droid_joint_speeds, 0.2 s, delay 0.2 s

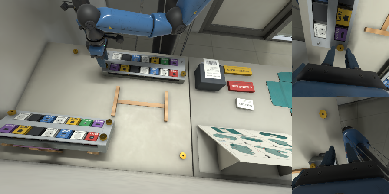R joints 20 -23 134 0 -111 -130, 268 -285 92, 0 0 -100, -94 -34 0, 38. L joints -51 20 87 0 -107 -20, 376 -153 91, 0 0 -100, 95 33 0, 34. Torso joints 723. Base. Camera 692 173 644, -39 -12 -91, -42 91 6

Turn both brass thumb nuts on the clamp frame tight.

[0.00, 0.00, 0.00, 0.00, 0.00, 0.00, 0.59, 0.00, 0.00, 0.00, 0.00, 0.00, 0.00, 0.63, 0.000, -0.085, 0.123, 0.00]
